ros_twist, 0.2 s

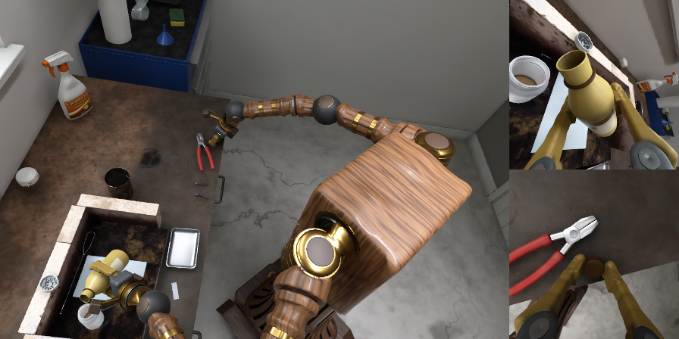R 643 6 921, 32 10 -94, 30 -95 0, 29. L 366 591 1045, 83 27 -49, 55 -18 82, 51. Camera -33 591 1992, 36 -46 -81, -65 -75 14

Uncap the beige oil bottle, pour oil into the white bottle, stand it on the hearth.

right_twist: {linear: {x: 0.000, y: 0.000, z: 0.000}, angular: {x: 0.00, y: 0.00, z: 0.00}}
right_gripper: {position: 0.020}
left_twist: {linear: {x: 0.000, y: 0.000, z: 0.000}, angular: {x: 0.00, y: 0.00, z: 0.00}}
left_gripper: {position: 0.042}
